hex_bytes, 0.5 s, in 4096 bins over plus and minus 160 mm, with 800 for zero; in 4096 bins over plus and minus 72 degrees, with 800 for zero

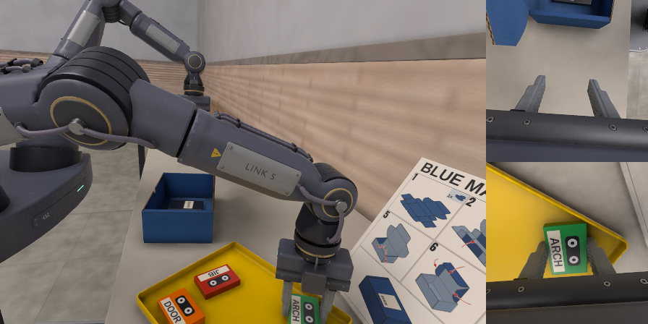R 129 378 353, 0 100 0, 98 0 -19, 51. L -158 205 893, 1 98 -21, -100 -1 -8, 58. Base. Camera 397, 2 32 95, 100 -6 0

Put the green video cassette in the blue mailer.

8155E75ED8037FD8A3968800800800800800800793800800800
